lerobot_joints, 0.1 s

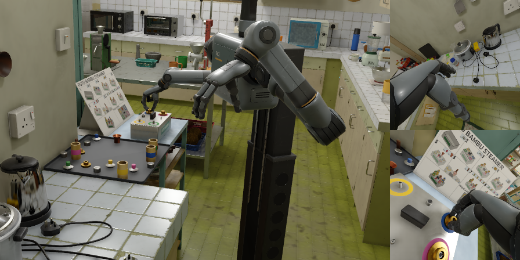R joints -47 34 40 106 55 -47 -1, 206 -685 106, 4 -1 -100, 83 -56 4, 13, tips 17 31 124, 25 59 125, 6 61 124, -13 42 57. L joints -13 63 55 131 81 -102 16, 381 472 457, 0 0 -100, -100 0 0, 96, tips 17 13 122, 29 -106 123, 6 -107 125, -18 -107 121. Torso joints 799. Base. Camera 879 1476 791, -38 -87 -33, -92 38 5
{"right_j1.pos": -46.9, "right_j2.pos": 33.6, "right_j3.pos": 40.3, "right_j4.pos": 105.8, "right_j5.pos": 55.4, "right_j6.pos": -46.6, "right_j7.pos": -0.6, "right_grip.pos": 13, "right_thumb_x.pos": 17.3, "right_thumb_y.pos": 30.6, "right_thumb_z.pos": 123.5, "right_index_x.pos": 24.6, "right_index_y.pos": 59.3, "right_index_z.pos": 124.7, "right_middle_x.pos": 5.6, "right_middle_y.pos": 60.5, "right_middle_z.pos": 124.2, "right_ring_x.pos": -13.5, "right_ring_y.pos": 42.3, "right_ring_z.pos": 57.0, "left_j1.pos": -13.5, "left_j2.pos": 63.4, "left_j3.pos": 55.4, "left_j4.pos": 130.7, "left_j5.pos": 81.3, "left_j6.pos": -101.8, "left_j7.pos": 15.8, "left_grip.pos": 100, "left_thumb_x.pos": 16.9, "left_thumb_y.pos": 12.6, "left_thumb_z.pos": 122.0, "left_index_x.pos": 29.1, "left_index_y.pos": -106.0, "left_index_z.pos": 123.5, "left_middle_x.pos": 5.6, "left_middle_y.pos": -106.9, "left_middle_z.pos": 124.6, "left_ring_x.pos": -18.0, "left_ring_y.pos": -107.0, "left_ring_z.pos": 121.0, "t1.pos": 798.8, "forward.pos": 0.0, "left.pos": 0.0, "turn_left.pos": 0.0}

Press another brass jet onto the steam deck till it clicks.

{"right_j1.pos": -46.8, "right_j2.pos": 33.8, "right_j3.pos": 40.4, "right_j4.pos": 105.4, "right_j5.pos": 55.7, "right_j6.pos": -46.5, "right_j7.pos": -0.9, "right_grip.pos": 15, "right_thumb_x.pos": 17.3, "right_thumb_y.pos": 29.6, "right_thumb_z.pos": 123.5, "right_index_x.pos": 24.6, "right_index_y.pos": 61.3, "right_index_z.pos": 124.7, "right_middle_x.pos": 5.6, "right_middle_y.pos": 62.5, "right_middle_z.pos": 124.2, "right_ring_x.pos": -13.3, "right_ring_y.pos": 41.9, "right_ring_z.pos": 57.1, "left_j1.pos": -13.5, "left_j2.pos": 63.4, "left_j3.pos": 55.4, "left_j4.pos": 130.9, "left_j5.pos": 81.3, "left_j6.pos": -101.9, "left_j7.pos": 16.0, "left_grip.pos": 100, "left_thumb_x.pos": 16.9, "left_thumb_y.pos": 12.6, "left_thumb_z.pos": 122.0, "left_index_x.pos": 29.1, "left_index_y.pos": -106.0, "left_index_z.pos": 123.5, "left_middle_x.pos": 5.6, "left_middle_y.pos": -106.9, "left_middle_z.pos": 124.6, "left_ring_x.pos": -18.0, "left_ring_y.pos": -107.0, "left_ring_z.pos": 121.0, "t1.pos": 798.8, "forward.pos": 0.0, "left.pos": 0.0, "turn_left.pos": 0.0}
